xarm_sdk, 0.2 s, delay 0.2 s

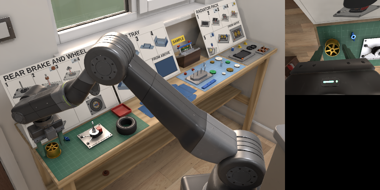R 330 585 31, 0 0 -100, 58 -81 0, 66. Camera -390 294 741, 82 -6 -57, -9 -100 -3
arm.set_servo_cartesian([330.2, 584.8, 31.0, -180.0, -0.1, 35.7])
arm.set_gripper_position(507)

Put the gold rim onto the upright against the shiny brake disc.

arm.set_servo_cartesian([329.6, 584.4, 25.6, -180.0, 0.0, 35.7])
